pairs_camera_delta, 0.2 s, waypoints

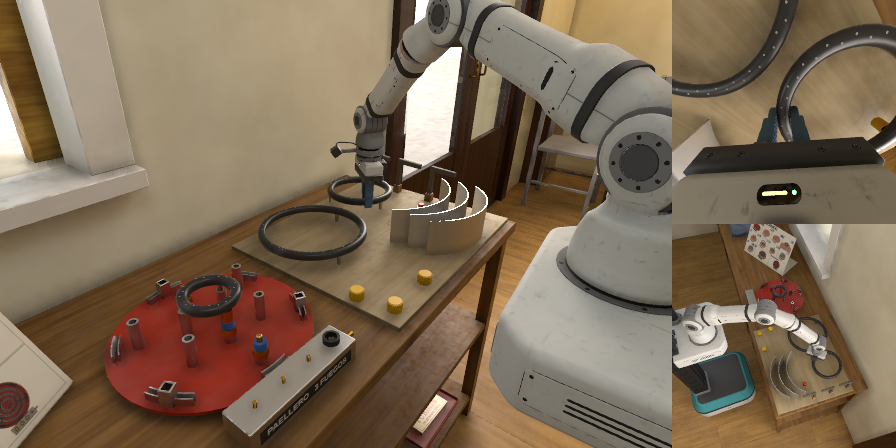R 85 -62 1155, 0 89 45, -20 -45 87, 17. Base. Camera 535, 0 -89 -46

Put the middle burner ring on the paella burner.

position x=-1 y=-38 z=-25 rotation rx=+0.0 ry=+0.7 rz=-0.1 grip=-17 | base forward=+1 left=+0 turn_left=+0.0
